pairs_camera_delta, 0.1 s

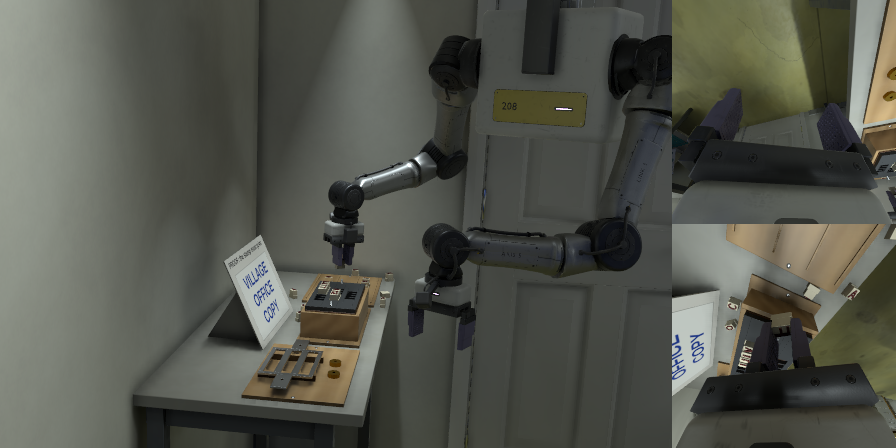R 17 95 2005, -6 98 21, 89 -4 45, 19. L 196 209 1420, -3 98 19, -79 -15 60, 94. Base. Camera 612, 3 -98 -19

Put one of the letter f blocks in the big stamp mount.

R: position x=-3 y=-3 z=-17 rotation rx=+0.9 ry=-19.7 rz=-3.2 grip=-19 | L: position x=+0 y=+0 z=+0 | base forward=+0 left=+0 turn_left=+0.0
